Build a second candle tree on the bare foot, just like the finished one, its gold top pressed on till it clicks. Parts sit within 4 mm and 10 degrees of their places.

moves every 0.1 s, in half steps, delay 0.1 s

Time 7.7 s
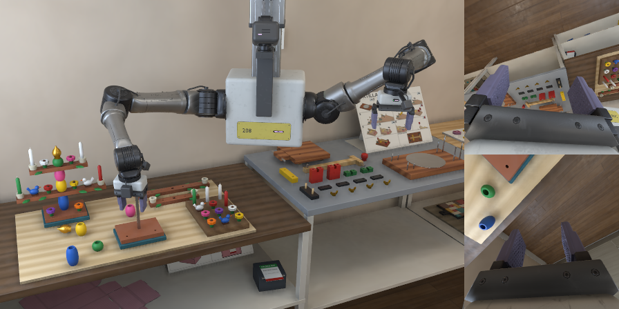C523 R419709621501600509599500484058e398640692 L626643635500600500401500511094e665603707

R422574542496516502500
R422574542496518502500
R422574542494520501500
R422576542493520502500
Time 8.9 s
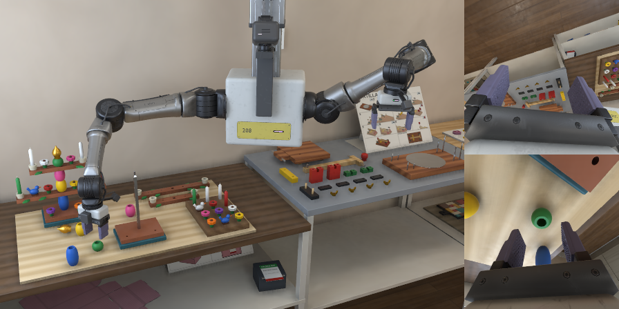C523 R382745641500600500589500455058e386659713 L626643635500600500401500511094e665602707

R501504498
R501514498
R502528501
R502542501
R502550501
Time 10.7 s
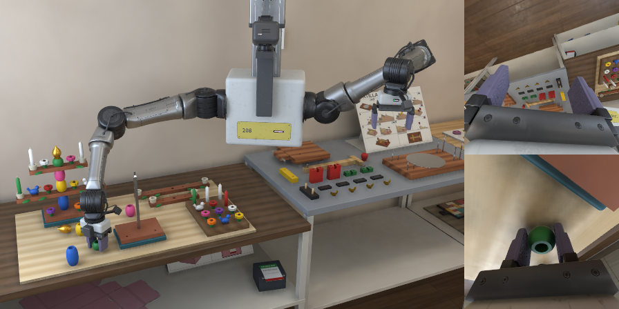C523 R383757641500600500589500455038e389665708 L626643635500600500401500511094e665602707

R454472496500520500500
R431482493500530500500
R414496492500536500500
R418508493500534500500
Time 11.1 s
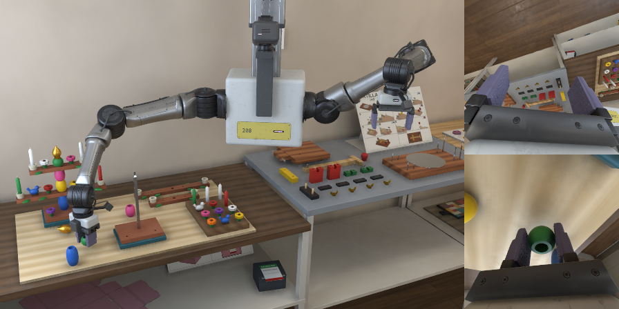C523 R371752640500600500581500441038e388664709 L626643635500600500401500511094e665602707

R435518494499526502500
R460526496499516502500
R481530498500508500515
R493522499
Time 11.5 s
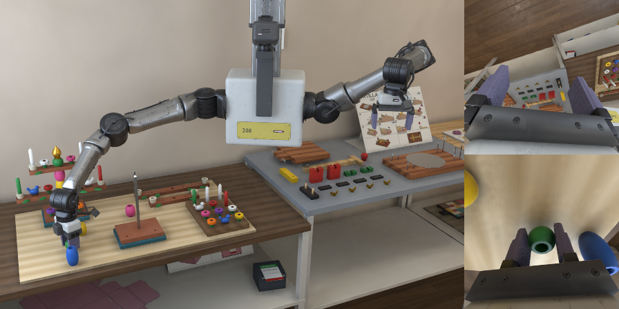C523 R359756639501600500569500428038e392669703 L626643635500600500401500511094e665602707

R498510499
hold
R500500500
hold
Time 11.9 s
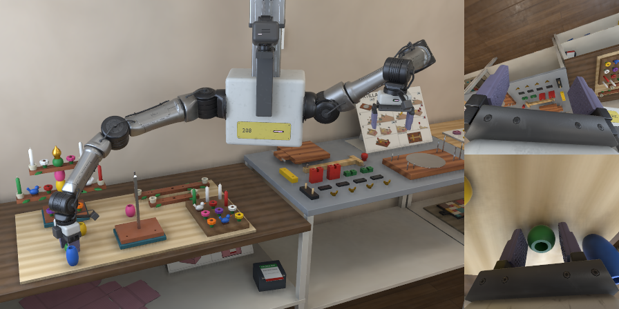C523 R359758639501600500569499428054e393672701 L626643635500600500401500511094e665602707

hold
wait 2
R500482500
R502460501500502500505
R504436501499504502500
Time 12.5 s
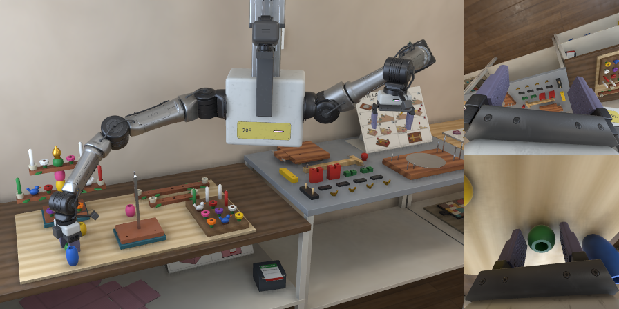C523 R359757639501600500569500428053e392671702 L626643635500600500401500511094e665602707

R509424502499506502500
R513426503503516497500
R515440504506530492500e493466512
R516464500509544486500
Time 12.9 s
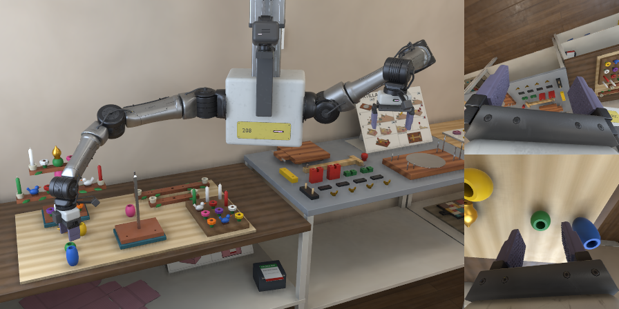C523 R361743640501600500564500423058e388662708 L626643635500600500401500511094e665602707

R515482497511552480500
R517494495510558478500
R516498493509560476500
R515498491506560474500
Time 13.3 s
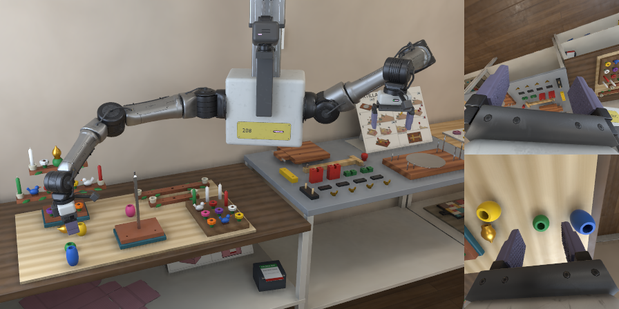C523 R364737639514599504532500405058e389661706 L626643635500600500401500511094e665603707

R515498491501560473500
R513496490497560475500
R512496489496562476500
R512496489495562475500
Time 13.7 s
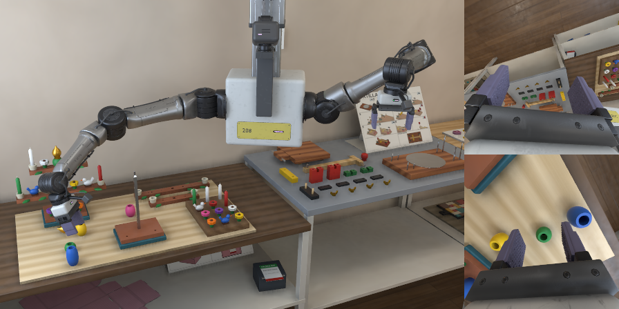C523 R367737637533594495488499401058e390664706 L626643635500600500401500511094e665603707

R513496487490560474500
R510496488488560477500e483496546
R509496486484560479500e482490550
R509494486482560480500e483492559
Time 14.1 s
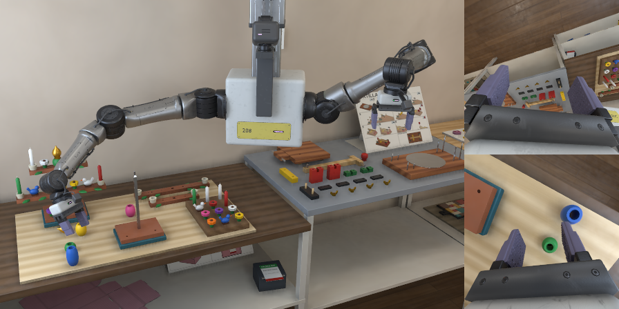C523 R370736634542586473446500416058e387665713 L626643635500600500401500511094e665603707

R509496486481560482500
R506498487479562485500
R503500484477562487500
R503502484478562490500
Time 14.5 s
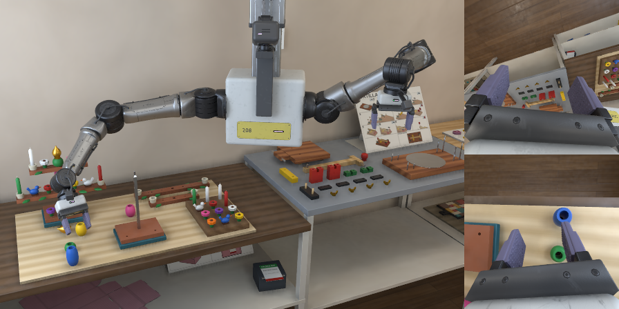C523 R371735631534575443414500448058e383664725 L626643635500600500401500511094e665602707

R503506484477560494500
R500508484474560497500
R500508484474562500500
R499506486475562503500e502488476
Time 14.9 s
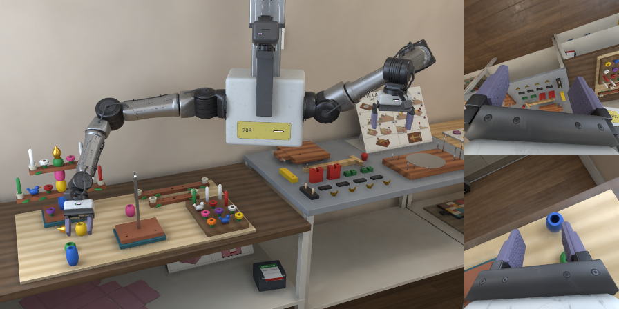C523 R372736628507562422400500491058e382664732 L626643635500600500401500511094e665602707

R497502485475562505500e504502473
R496510492479560506500e507522469
R497508495480558509500
R497506495482548509500
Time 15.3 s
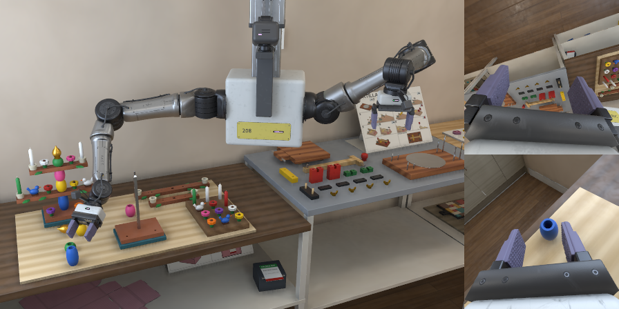C523 R371738625469547418406500535058e383664726 L626643635500600500401500511094e665603707

R498504493487536507500
R497502497493520505500
hold
hold
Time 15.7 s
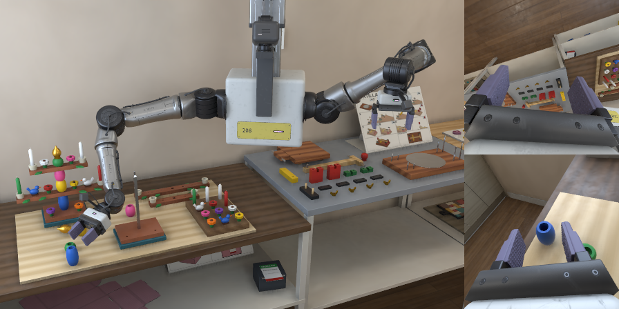C523 R371739625445538425419500559058e385667719 L626643635500600500401500511094e665602707

R500498500500500500500
R500500497
R495512493
R490524487
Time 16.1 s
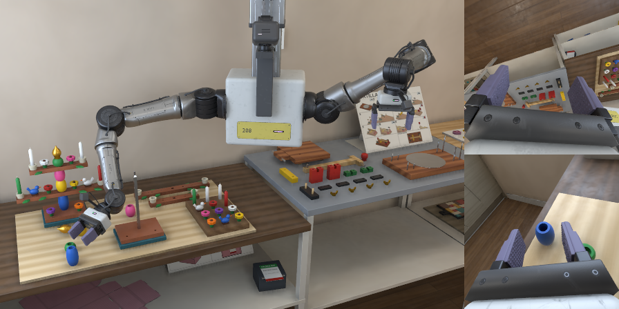C523 R371739624445537425420500560058e385667719 L626643635500600500401500511094e665602707

R485534480
R483540476
R482540478
R484534482
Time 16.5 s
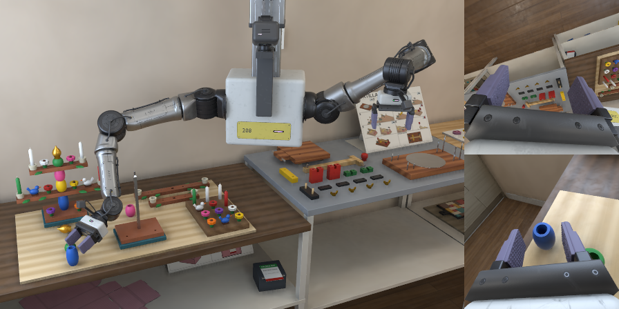C523 R368746621445537425420500559058e387671713 L626643635500600500401500511094e665602707

R485524483
R489516486500500500475
R493508489
R497504495
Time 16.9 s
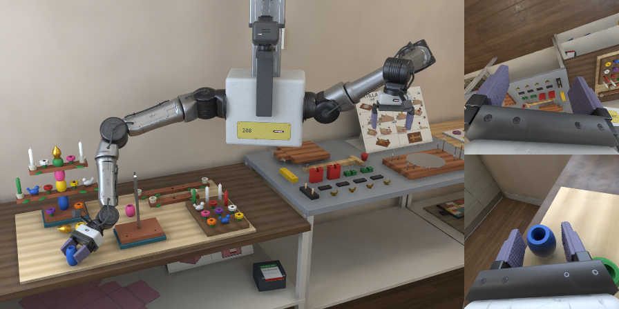C523 R365751617445537425420500559058e390675708 L626643635500600500401500511094e665602707

hold
hold
hold
hold
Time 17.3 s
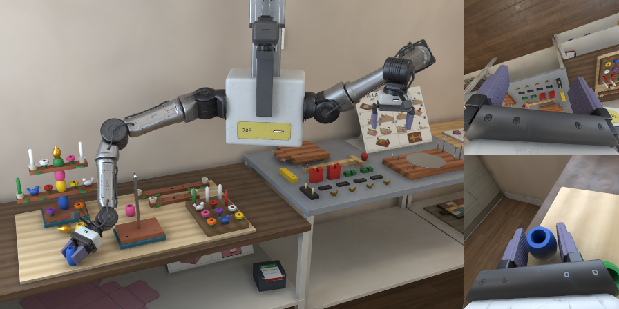C523 R365752616445537425420500559041e391676708 L626643635500600500401500511094e665602707

hold
hold
R500486500500500500494
R500472500
R498464499
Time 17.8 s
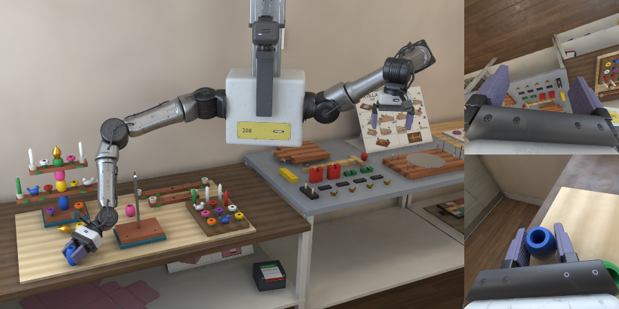C523 R365751616445537425420500559039e390675708 L626643635500600500401500511094e665602707

R498468499
R500480500
hold
hold
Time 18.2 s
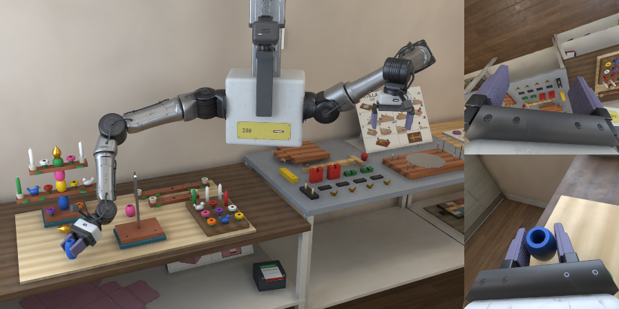C523 R364745616445537425420500559039e389672711 L626643635500600500401500511094e665602707

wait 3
R500498500 L500498500
R500490500e501486496 L500490500e500492500
R500480500e501474496 L500480500e500480500
R498468499e501466496 L500470500e500468500
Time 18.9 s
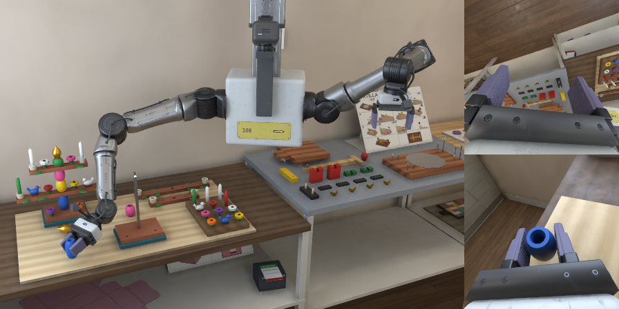C523 R364744616445537425420500559039e389671711 L626642635500600500401500511094e665602707

R498462499e500462500 L500462500e500462500
R500452500e499456502 L500454500e498456499
R500446500e498452506 L498446499e497452500
R500450500e497454503 L498450499e497454500
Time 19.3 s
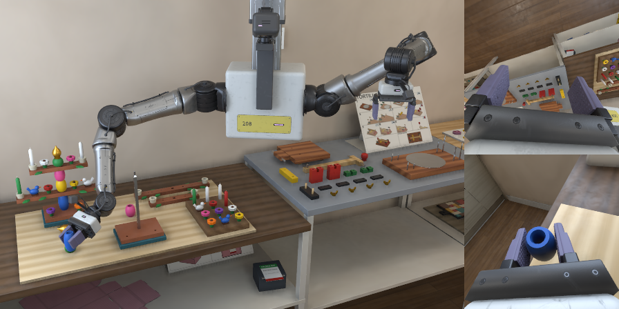C523 R364736616445537425420500559039e388663710 L626634635500600500401500511094e665594707

R500456500e500458500 L500456500e500458500
R500458500e501458498 L500460500e500458500
R500456500e500456500 L500458500e500456500
R498456499e500458500 L500456500e500456500
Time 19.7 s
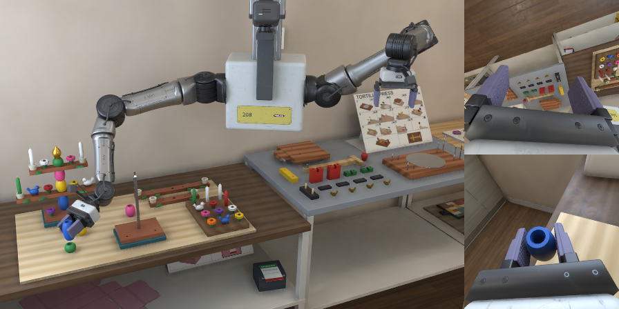C523 R364726616445537425420500559039e388653711 L626624635500600500401500511094e664584707

R500456500e500456500 L500456500e500456500
R500458500e501458498 L500458500e500458500
R500458500e500458500 L500458500e500458500
R500460500e501458498 L500460500e500458500
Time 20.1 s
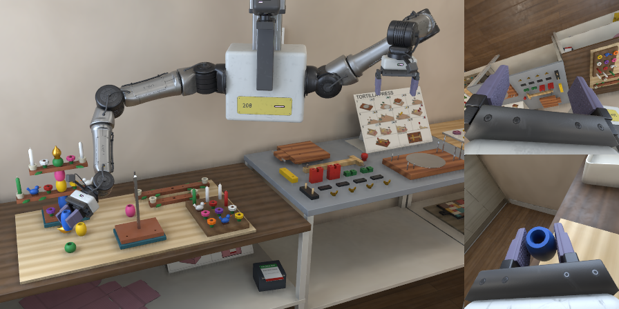C523 R364716616445537425420500559039e388644711 L626614635500600500401500511094e664575707

R500458500e500458500 L500458500e500458500
R500456500e500458500 L500458500e500458500
R499456502e500458500 L500458500e500458500
R500458500e500458500 L500460500e500458500
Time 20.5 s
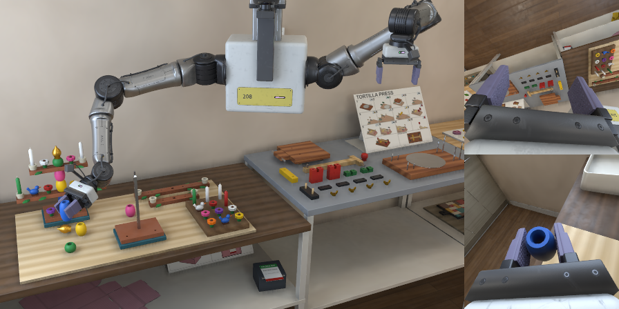C523 R364707616445537425420500559039e388635711 L626605635500600500401500511094e664566707

R500458500e500460500 L500458500e500458500
R500458500e500458500 L500458500e500458500
R500458500e500458500 L500458500e500458500
R500460500e501460498 L500460500e501460498
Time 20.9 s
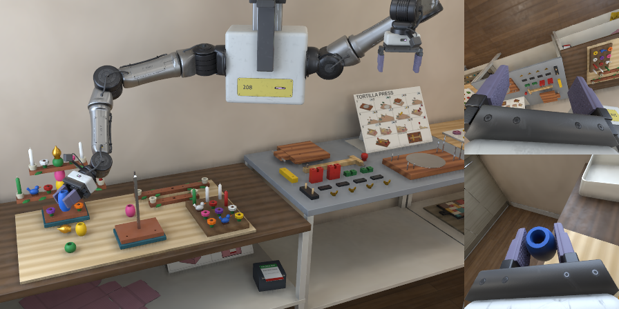C523 R364698616445537425420500559039e388626711 L626596635500600500401500511094e664557707

R500460500e503460497 L500460500e501460498
R498466499e502462494 L500466500e501460498
R498474499e502470494 L500476500e503468500
R500486500e503482497 L500486500e501482498
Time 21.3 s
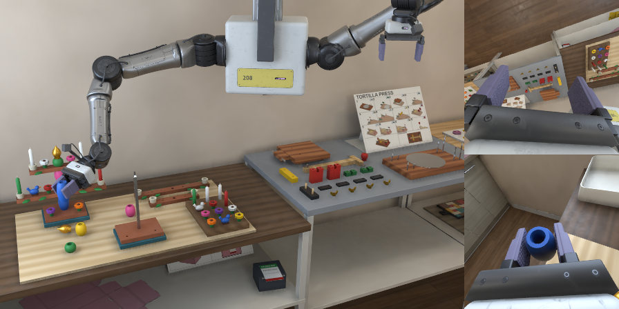C523 R364690616445537425420500559039e388617710 L626588635500600500401500511094e665548707

R502494501e500494500
hold
hold
hold
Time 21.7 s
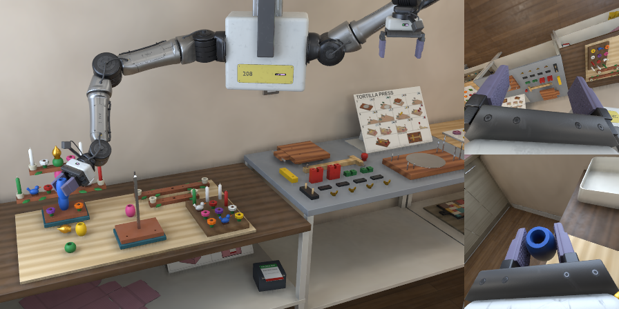C523 R364688616445537425420500559039e389615710 L626587635500600500401500511094e665546707

R522494510500502500500
R548490524
R573488537500502500500
R588486544500504500500
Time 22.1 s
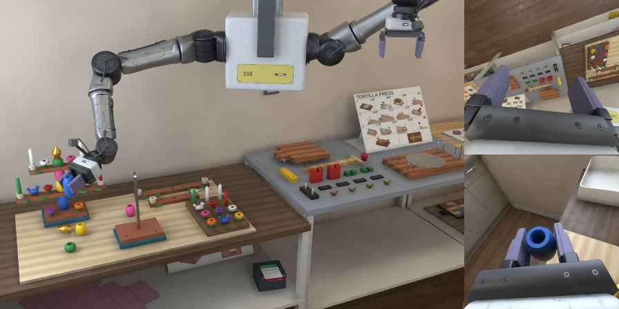C523 R371687620444537426420500560039e388614712 L626587635500600500401500511094e665546707

R599484547500506500500
R602484549500506500500
R604484553500508500500e501498496
R602484555500510500500
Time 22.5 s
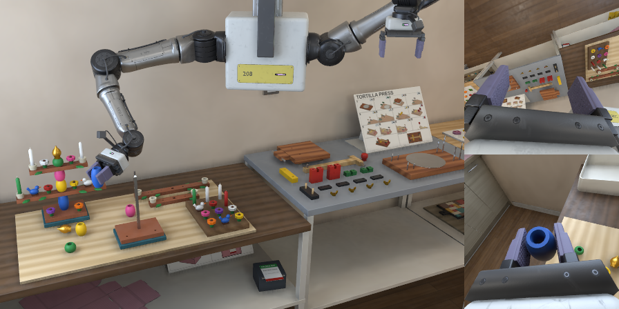C523 R392684630441537428423500563039e386613716 L626587635500600500401500511094e665546707

R602484555500512500500
R601484556500516500500
R599484555500518500500
R593486550500520500500
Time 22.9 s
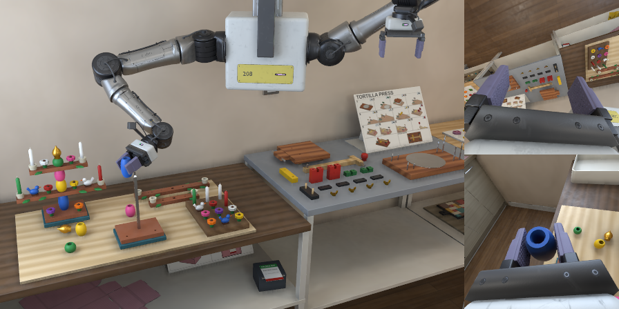C523 R413680642435538434429500571039e388615712 L626587635500600500401500511094e665546707

R578490540500518500500e531526443
R560492531500516500500e529524452
R533494517
hold
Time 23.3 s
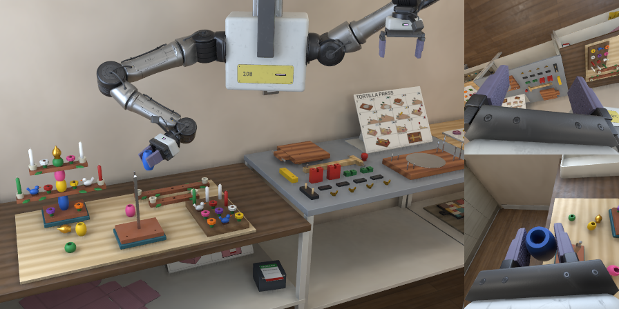C523 R428678650427538443438501579039e394621702 L626587635500600500401500511094e665546707

hold
hold
R487502510
R469504519
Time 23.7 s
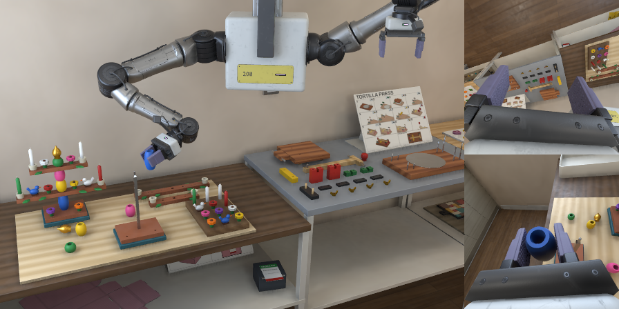C523 R429678650427538443439501579039e395622701 L626586635500600500401500511094e665546707

R452504531
R444506534499500502500
R445510533
R454514527
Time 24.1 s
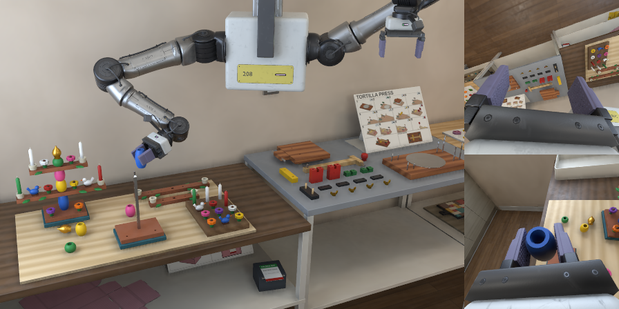C523 R418679657427537443439501579039e390619710 L626587635500600500401500511094e665546707

R470518517
R484522510
R495526503
R499528502
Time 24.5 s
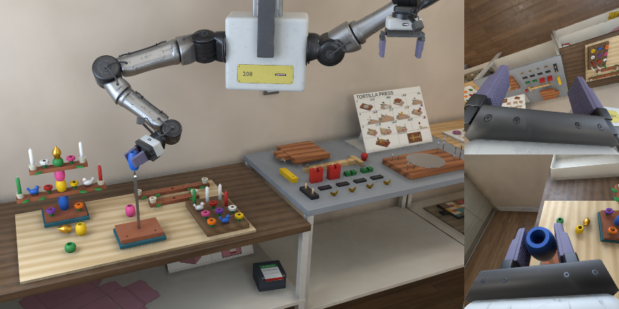C523 R413683660427537443439501579039e387619717 L626586635500600500401500511094e665546707

R500530500e510512482
R500534500
R501542498
R502554501
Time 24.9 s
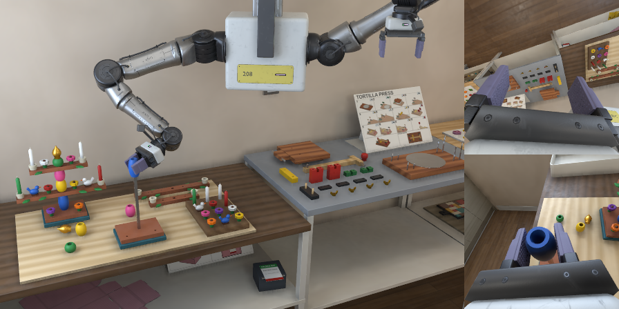C523 R413690660427537443439501579039e389621714 L626587635500600500401500511094e665546707

R500566500
R500574500
R500580500
R502582501e530544473
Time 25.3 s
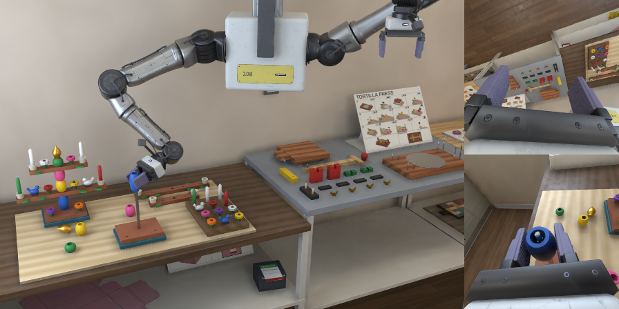C523 R413705660427537443439501579039e393629710 L626587635500600500401500511094e665546707

R500580500
R500580500
R500580500
R502580501
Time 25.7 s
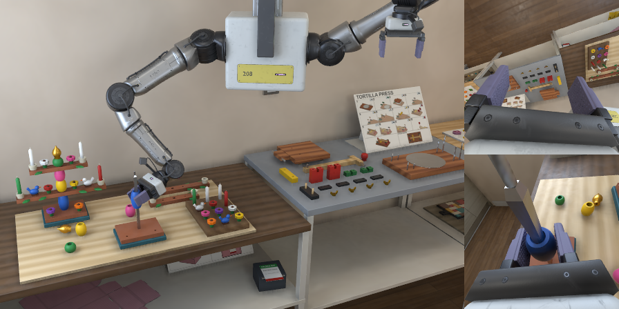C523 R412723660427537443439501579039e399639705 L626587635500600500401500511094e665546707

R502574501
R502566501e536542488
R500552500
R500538500500500500514
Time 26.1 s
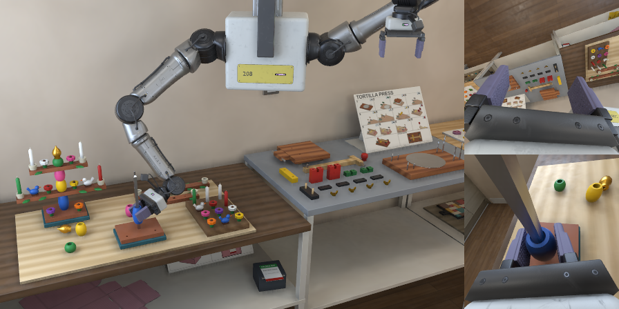C523 R413738660427537443439501579039e407650703 L626587635500600500401500511094e665546707

R499522502
R500510500
hold
hold
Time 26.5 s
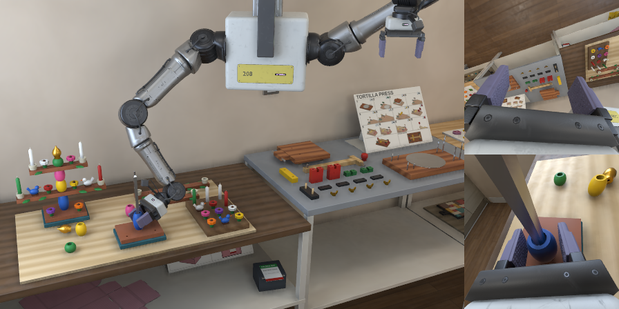C523 R412742660427537443439501579053e410654702 L626586635500600500401500511094e665546707

hold
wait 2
R511494509
R526490519501502498500
R541484526505506494500
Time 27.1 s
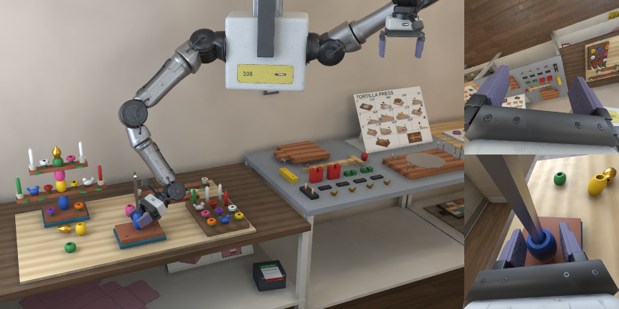C523 R413742661427537443439501579053e410653702 L626586635500600500401500511094e665546707

R550478528509510489494
R556474523514518480500
R563478518518528471500
R570488513520534462500e500490487
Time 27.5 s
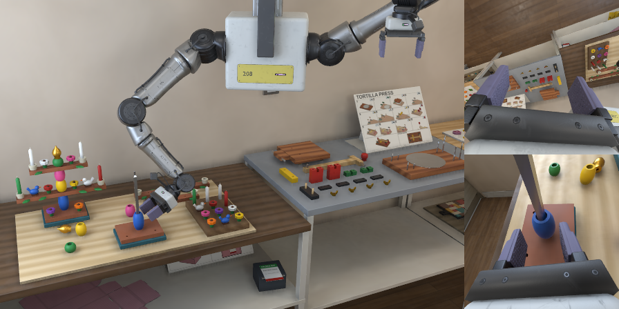C523 R423737666426547451445500584053e409652703 L626587635500600500401500511094e665546707

R571496511520536457500
R572502510518536455500
R574504511517536454500
R576506511512536453500
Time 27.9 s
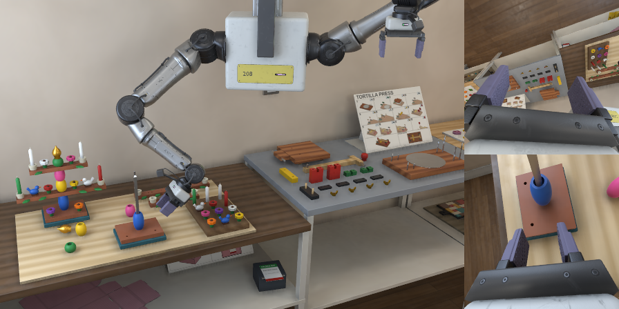C523 R438736669435573478468500595047e409651701 L626587635500600500401500511094e665546707

R575504509508538452500
R575504509504538451500
R576502505501536452500
R576504505498536452500e497506513
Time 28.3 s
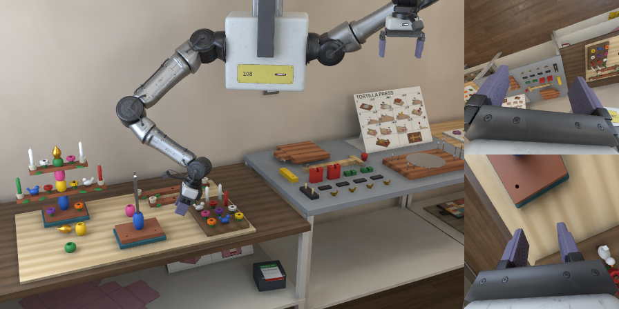C523 R455737671461592498496501600047e409653703 L626586635500600500401500511094e665546707

R577504503495536452500
R574510504492536452500
R570516503490534456500
R557522503491528464500
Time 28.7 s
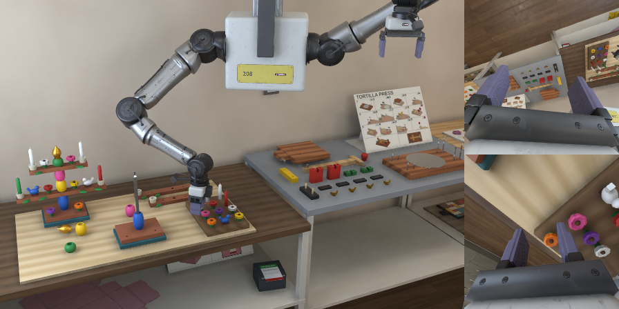C523 R471738672496600501522500597047e409655707 L626586635500600500401500511094e665546707

R544522500491520472500
R524514499494510485500
R508504499497504495500
hold
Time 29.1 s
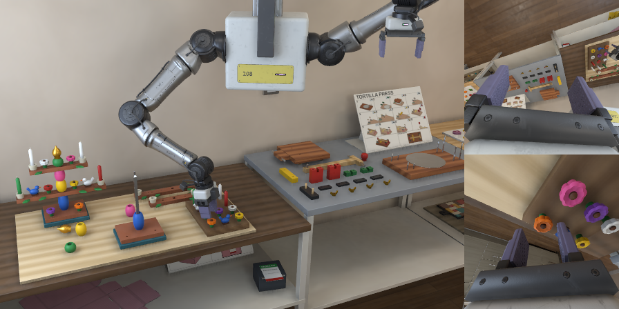C523 R481742672516599494537500593047e410659711 L626587635500600500401500511094e665546707

R499500502
hold
hold
R502512501
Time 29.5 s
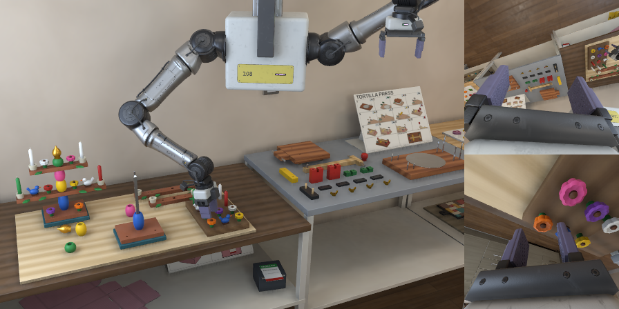C523 R481742672516599493538500593047e410659712 L626587635500600500401500511094e665546707

R502524501
R503532503
R502534501
R502532501
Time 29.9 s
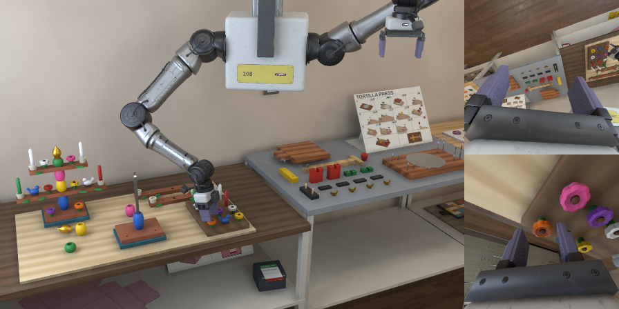C523 R481746672516599494538500593047e412661712 L626586635500600500401500511094e665546707

R500524500500500500482
R500516500
hold
R499502502
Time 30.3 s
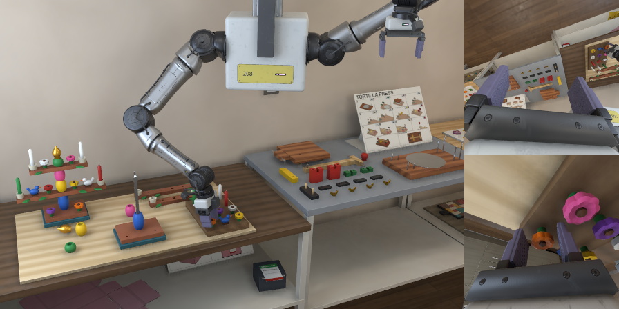C523 R481751672516599494538500593046e414664712 L626586635500600500401500511094e665546707

hold
hold
hold
hold
R500488500
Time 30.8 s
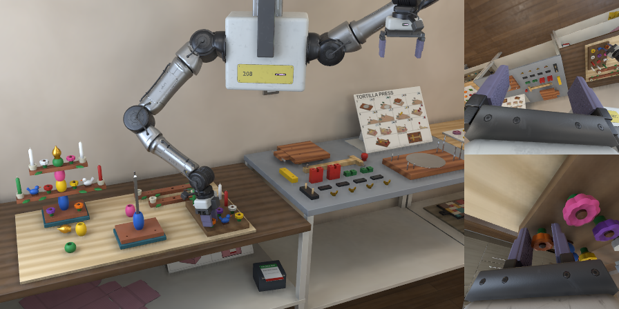C523 R481752673516599494538500593032e414664712 L626586635500600500401500511094e665546707

R500474500
R498460499
R498454499500502500500
R484456495500516500500
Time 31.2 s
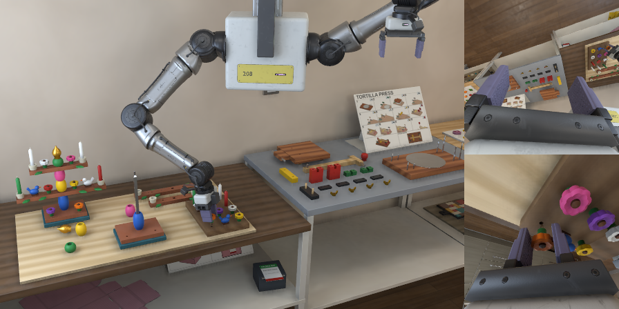C523 R481746673516599494538500592032e412662712 L626586635500600500401500511094e665546707

R465462489500532500500
R449470487500546500500
R442476486500554500500
R437484485500560500500e473480527
